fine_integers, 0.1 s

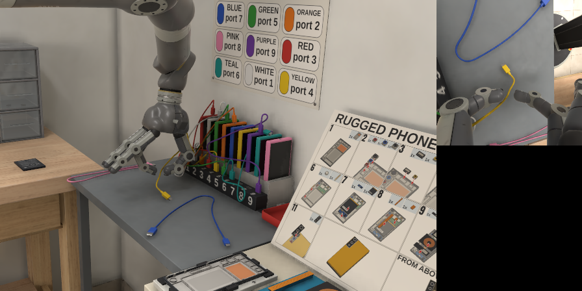R 612 -63 52, -20 -1 -98, -84 51 16, 16, tips 0 -21 157, 30 125 157, 0 19 160, -30 125 157. Base. Camera -263 -810 473, 80 53 -29, 56 -83 4
61247,-6292,5227,14666,-25700,-1309,1619,0,-2097,15749,3034,12452,15683,0,1852,15976,-3034,12476,15688,0,0,0

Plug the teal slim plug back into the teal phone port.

61389,-7090,7324,16704,-23683,142,1613,0,-2163,15754,3034,12517,15732,0,1848,15985,-3034,12446,15722,-2,0,-3
